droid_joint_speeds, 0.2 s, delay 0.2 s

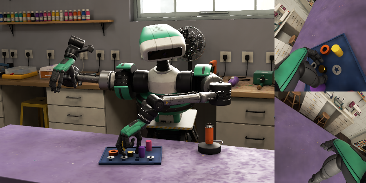R joints 132 87 -73 119 84 -101 45, 445 -365 1061, 0 0 -100, 96 -29 0, 96, tips 15 -12 123, 21 106 124, 4 106 125, -13 107 122, -28 104 102. L joints 108 23 -90 73 100 -55 -15, 640 -8 846, 0 0 -100, -48 88 0, 38, tips 15 -21 124, 24 -73 126, 6 -73 125, -10 -40 66, -21 -39 60. Torso joints 126. Base. Camera 2161 484 1401, -94 -28 -19, -28 96 -3

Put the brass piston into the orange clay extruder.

[0.00, 0.00, 0.00, 0.00, 0.00, 0.00, 0.00, 0.00, 0.000, 0.000, 0.000, 0.000, 0.000, 0.000, 0.000, 0.000, 0.000, 0.000, 0.000, 0.000, 0.000, 0.000, 0.000, 0.00, 0.01, 0.00, 0.01, -0.01, 0.00, 0.01, 0.62, 0.000, -0.008, 0.000, 0.000, 0.008, 0.000, 0.000, 0.005, 0.000, 0.000, 0.000, 0.000, 0.000, 0.000, 0.000, 0.000, 0.000, 0.000, 0.00]
